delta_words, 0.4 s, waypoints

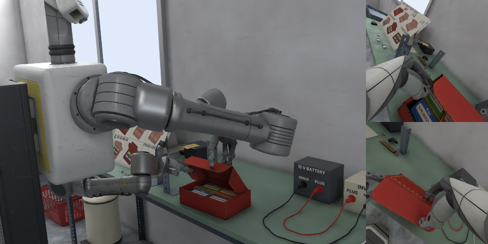R 102 440 1281, -21 95 -21, 67 30 68, 58, tips 13 14 134, 25 87 135, 7 88 134, -11 43 71. L 0 492 1382, 88 43 20, 26 -9 -96, 2, tips 17 -41 133, 25 -59 135, 7 -59 135, -11 -46 61. Base. Camera 613, -1 22 98, 100 5 0

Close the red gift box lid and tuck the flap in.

R down 2 near 1 tipaway 0 close 1t500500500i500501499m499499502r500501500 L right 1 cw 1 open 3t500501500i500499500m500498500r500500500 B500500500
